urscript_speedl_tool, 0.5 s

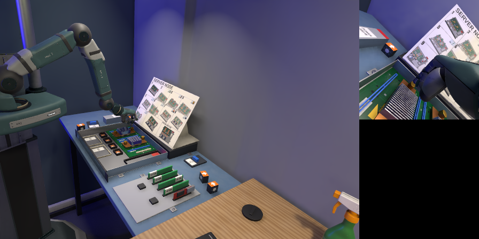R -230 637 1319, 20 96 18, 71 -26 65, 0, tips 21 44 80, 17 47 124, 6 44 75. Base. Camera 1548, 4 40 92, 100 -9 0

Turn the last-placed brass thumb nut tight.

speedl(in_tool([0.000, 0.002, 0.039, 0.00, 0.00, 0.00]), a=5)
rq_move(255)
set_thumb([0.000, 0.000, 0.000])
set_index([0.001, 0.002, 0.002])
set_middle([0.000, 0.000, 0.000])
set_base([0.000, 0.000, 0.002])
